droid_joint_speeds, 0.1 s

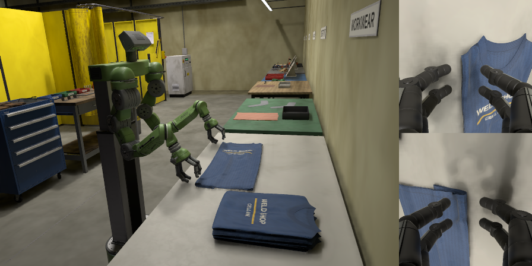R joints 24 -34 54 104 151 118 -59, 453 -307 845, 50 -1 -87, -87 1 -50, 42, tips 19 -29 147, 18 29 147, -18 30 147, -18 -29 147. L joints 21 -32 51 106 150 119 -58, 460 291 845, 50 -1 -87, 87 -2 50, 43, tips 18 29 147, 18 -29 146, -18 -30 147, -18 30 146. Torso joints 622. Base. Camera 874 -1580 1448, -27 92 -28, 96 27 -5

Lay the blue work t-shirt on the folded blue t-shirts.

[0.00, -0.05, 0.14, 0.04, -0.11, 0.20, -0.08, 0.66, 0.000, 0.000, 0.000, 0.000, 0.000, 0.000, 0.000, 0.000, 0.000, 0.000, 0.000, 0.000, 0.02, -0.09, 0.18, 0.06, -0.13, 0.24, -0.13, 0.66, 0.000, 0.000, 0.000, 0.000, 0.000, 0.000, 0.000, 0.000, 0.000, 0.000, 0.000, 0.000, -0.001, 0.000, 0.000, 0.00]
